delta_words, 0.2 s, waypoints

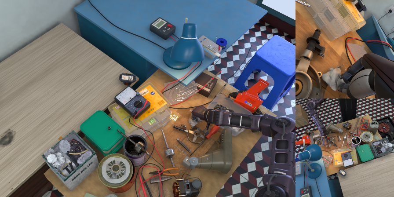R 282 1223 685, 6 99 14, -70 -5 71, 0, tips 11 38 103, 18 44 106, 4 45 105, -10 39 102, -23 40 92. Camera 1244, 3 84 55, 100 -4 0

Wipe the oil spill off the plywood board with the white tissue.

R left 7 tipaway 0 open 1t503512495i499492497m500496498r500500500l500500500
